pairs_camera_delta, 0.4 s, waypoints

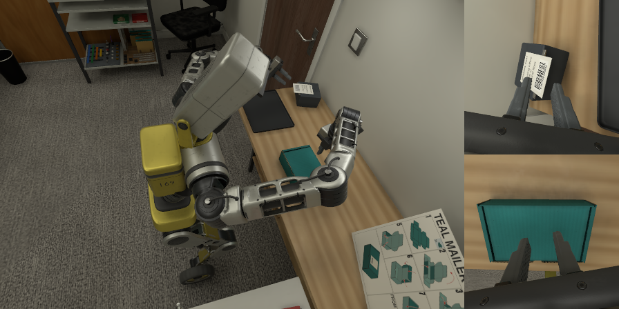R 354 4 968, -7 58 81, 50 72 -48, 32. L 280 -386 1296, 79 54 28, -56 47 68, 28. Base. Camera 919, 7 -58 -81

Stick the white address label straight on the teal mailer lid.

R: position x=+17 y=-1 z=-2 rotation rx=-1.0 ry=+7.9 rz=+11.1 grip=-4 | L: position x=+38 y=+23 z=+25 rotation rx=-3.8 ry=+9.9 rz=+0.4 | base forward=+0 left=+0 turn_left=+0.0
